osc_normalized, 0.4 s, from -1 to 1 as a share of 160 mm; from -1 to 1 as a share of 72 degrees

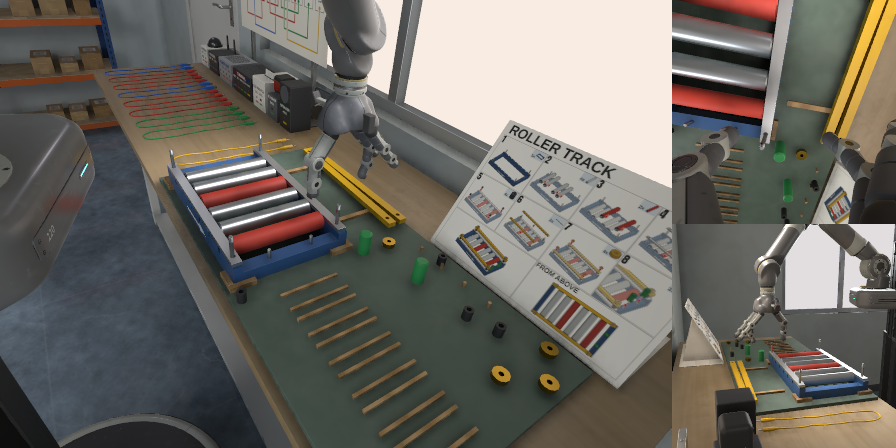R 552 299 964, 0 0 -100, 89 46 0, 110, tips 0 -72 176, 30 125 157, 0 61 178, -30 124 157. Base. Camera 341 -391 1363, 24 78 -58, 97 -24 8

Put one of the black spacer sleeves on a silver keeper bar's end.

[0.188, -0.320, -0.057, 0.000, -0.009, 0.083, -0.04, 0.000, 0.066, -0.002, 0.000, 0.000, 0.000, 0.000, -0.090, 0.001, 0.000, 0.000, 0.000, 0.000, 0.000, 0.000]
